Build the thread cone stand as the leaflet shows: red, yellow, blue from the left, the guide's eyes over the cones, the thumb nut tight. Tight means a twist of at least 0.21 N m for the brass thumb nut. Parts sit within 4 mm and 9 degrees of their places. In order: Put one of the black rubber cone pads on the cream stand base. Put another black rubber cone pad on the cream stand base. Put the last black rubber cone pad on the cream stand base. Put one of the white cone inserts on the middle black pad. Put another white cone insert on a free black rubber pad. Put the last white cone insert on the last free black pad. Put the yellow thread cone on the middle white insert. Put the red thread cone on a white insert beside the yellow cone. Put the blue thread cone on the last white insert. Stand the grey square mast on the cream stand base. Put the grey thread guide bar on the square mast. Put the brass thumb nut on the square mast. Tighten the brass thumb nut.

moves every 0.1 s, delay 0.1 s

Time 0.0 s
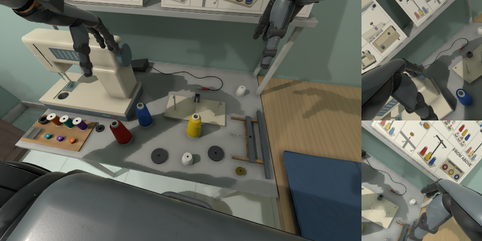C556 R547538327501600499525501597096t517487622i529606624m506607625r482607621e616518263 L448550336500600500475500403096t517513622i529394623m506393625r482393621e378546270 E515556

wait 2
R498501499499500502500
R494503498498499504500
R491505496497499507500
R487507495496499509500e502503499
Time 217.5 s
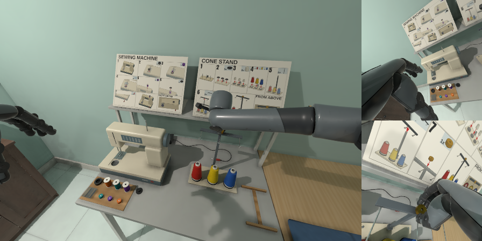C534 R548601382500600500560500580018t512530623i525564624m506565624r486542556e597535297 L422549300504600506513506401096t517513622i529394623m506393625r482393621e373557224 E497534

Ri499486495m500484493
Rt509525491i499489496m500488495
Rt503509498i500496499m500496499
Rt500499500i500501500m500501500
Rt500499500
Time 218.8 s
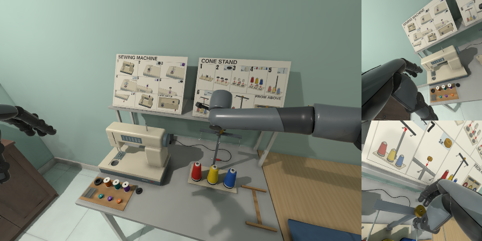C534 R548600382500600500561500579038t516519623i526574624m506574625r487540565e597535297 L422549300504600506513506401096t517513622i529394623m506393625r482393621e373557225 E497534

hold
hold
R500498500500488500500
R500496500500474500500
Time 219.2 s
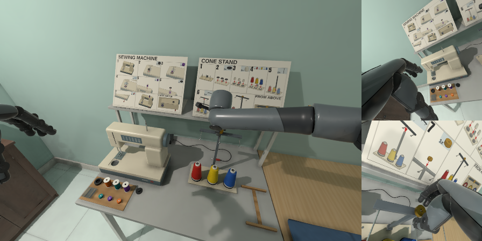C534 R548600382500600500555500583038t516520623i526574624m506574625r487540566e598535296 L422549300504600506513506401096t517513622i529394623m506393625r482393621e373557224 E497534

R501496499500464500500
R502499498500460500500e521497480
R501502498499462500500
R500503499500469500500
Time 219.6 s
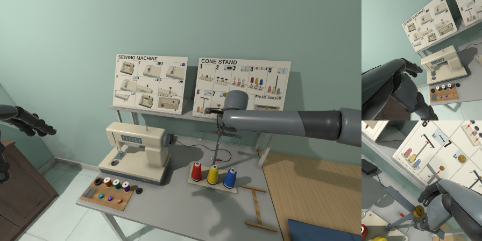C534 R547600382501600500499500600038t516520623i526574624m506574625r487540566e606535289 L422549300504600506513506401096t517513622i529394623m506393625r482393621e372558225 E497534

R500502500500482500500
R500501500500493501500
hold
hold
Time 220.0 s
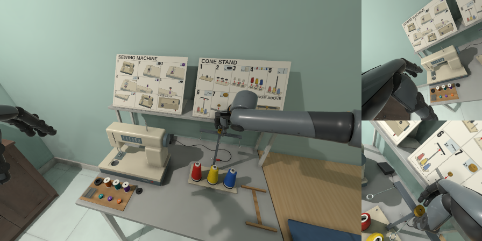C534 R548600381500600500488500599038t516520623i526574624m506574625r487540566e608535287 L422549300504600506513506401096t517513622i529394623m506393625r482393621e373557224 E497534

R500501500t501502501i500499501m500497500
Rt501507501i499493501m500491500
R500501501t500511500i499489500m500488500
Rt500507500i499493500m500495500
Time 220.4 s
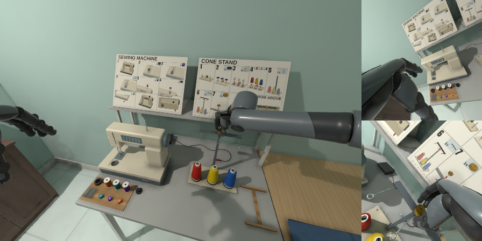C534 R548601382500600500488500599024t517525624i525567625m506566625r487540566e608535287 L422549300504600506513506401096t517513622i529394623m506393625r482393621e373557224 E497534

Rt501511497i500494498m500496498r500500499
R500500499500501500500t503524492i499489496m500490495r500500497
R500500500500507500500t504536484i499482493m500483492
R500499500500513500500t505536484i498481493m500483492r500500497
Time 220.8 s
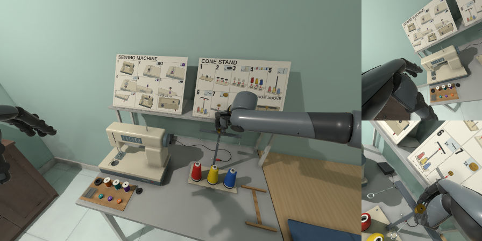C534 R548601382500600500492500600018t516530623i525565624m506564624r487540564e608535288 L422549300504600506513506401096t517513622i529394623m506393625r482393621e373557224 E497534

R500499500500518500500i498480493m500481492r500500497
R500499501500521500500t507536484m500481491r500500497
R500499501500522499500t508536484r500500497e489497510
R500499501500522499500t510534485i499484494m500482492r500500497
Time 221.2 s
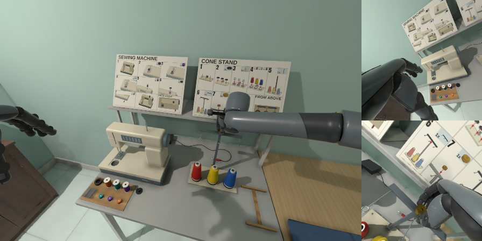C534 R548601382500600500524500597018t510529623i525562624m506565624r487540560e605535291 L422549300504600506513506401096t517513622i529394623m506393625r482393621e373557225 E497534

R501499500500520500500t512532487i499487495m500483493
R501499500501516500500t513530488i499488496m500484493r500501498
R501499500501510500500t514528489i499489496m500485493
Rt514527490i499490497m500486494r500501499
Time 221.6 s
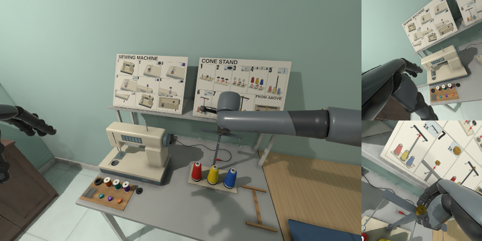C534 R548601382500600501542499591017t512529623i525564624m506562624r487541558e601535294 L422549300504600506513506401096t517513622i529394623m506393625r482393621e373557225 E497534

Rt512526491i499487496m500490496r500501499
Rr500501499
Rt508520494i499489497m500493498
Rt503507498i500496499m500498499
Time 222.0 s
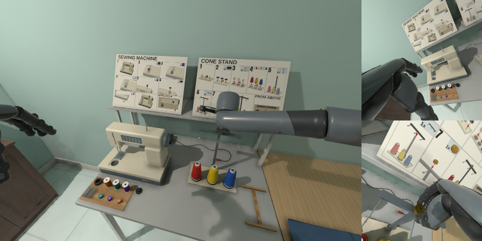C534 R548600382500600501542499591018t514529623i525565625m506562624r486542557e601535294 L422549300504600506513506401096t517513622i529394623m506393625r482393621e373557225 E497534

Rt500499500i500501500m500501500r500499501
Rt500499500
Rt500499500i500502500m500502500
Rt501499500i500502500m500502500
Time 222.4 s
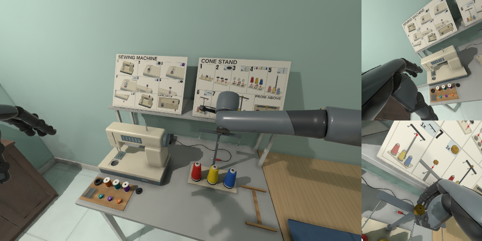C534 R548600382500600501542499591022t513526623i525567625m506564624r487541557e601535294 L422549300504600506513506401096t517513622i529394623m506393625r482393621e373557224 E497534

Rt501494500i501505500m500506500r500500501
Rt503492500i501508500m500509500r500499505
Rt503494500i500505500r500499505
Rt502498500r500499506
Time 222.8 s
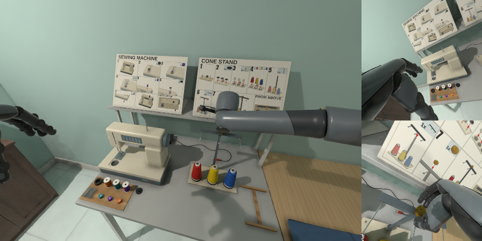C534 R548600382500600501542500591038t516519623i526574625m506573624r487540562e601535294 L422549300504600506513506401096t517513622i529394623m506393625r482393621e373557225 E497534

Rm500501501r500500505
hold
hold
hold
hold
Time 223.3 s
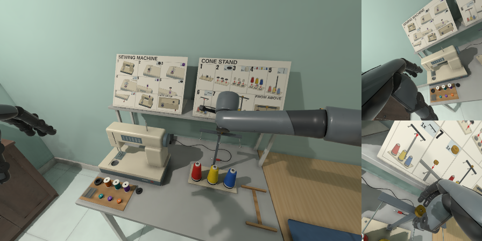C534 R548600382500600501542500591038t516520623i526574625m506573625r487540566e601535294 L422549300504600506513506401096t517513622i529394623m506393625r482393621e373557225 E497534

hold
R500494500
R501487499
R507481491
R514480482
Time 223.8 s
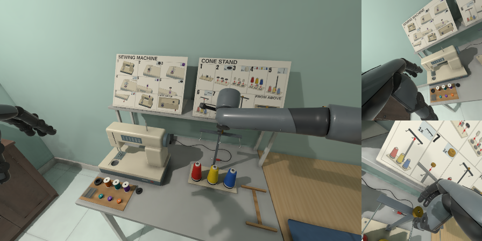C534 R549596380500600500542500591038t516520623i526574625m506573625r487540566e603534292 L422549300504600506513506401096t517513622i529394623m506393625r482393621e373557224 E497534

R523485472
R530492464499500500500
R533496460
R533496460
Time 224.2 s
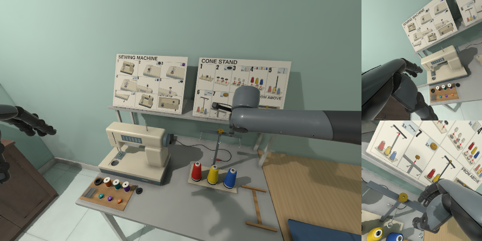C534 R562591364500600501542500591037t516520623i526574625m506573625r487540566e614531278 L422549300504600506513506401096t517513622i529394623m506393625r482393621e372557225 E497534

R532496460
R530496461
R525496467
R520498475
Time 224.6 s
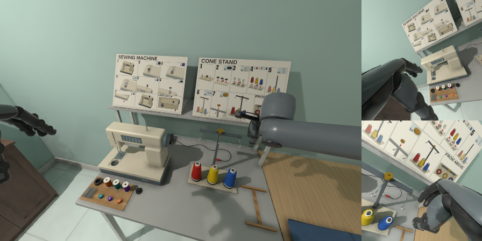C534 R573589351500600501542499591037t516520623i526574625m506573625r487540566e622530258 L422549300504600506513506401096t517513622i529394623m506393625r482393621e373557225 E497534

R511499487
hold
hold
hold
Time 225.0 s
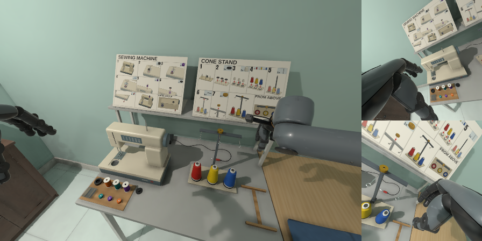C534 R576589347500600500542500591037t516520623i526574625m506573625r487540566e623529253 L422549300504600506513506401096t517513622i529394623m506393625r482393621e373557224 E497534

R500500500
hold
hold
hold
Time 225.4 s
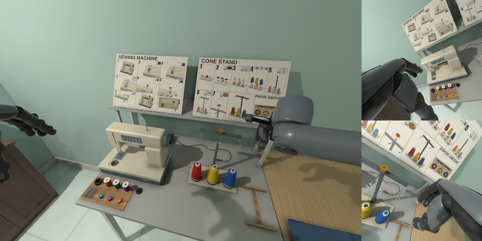C534 R576589347500600500542500591037t516520623i526574625m506573625r487540566e623529254 L422549300504600506513506401096t517513622i529394623m506393625r482393621e373557225 E497534

hold
hold
hold
hold
hold
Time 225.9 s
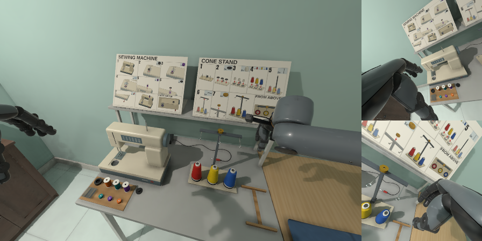C534 R576589347500600500542500591037t516520623i526574625m506573625r487540566e623529254 L422549300504600506513506401096t517513622i529394623m506393625r482393621e373557225 E497534

hold
hold
hold
hold
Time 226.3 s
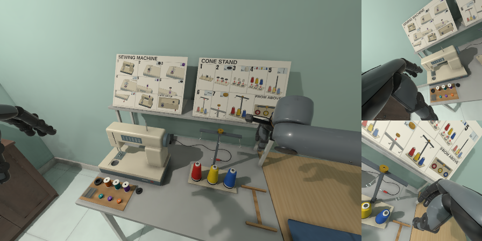C534 R576589347500600500542500591037t516520623i526574625m506573625r487540566e623529254 L422549300504600506513506401096t517513622i529394623m506393625r482393621e373557224 E497534

done
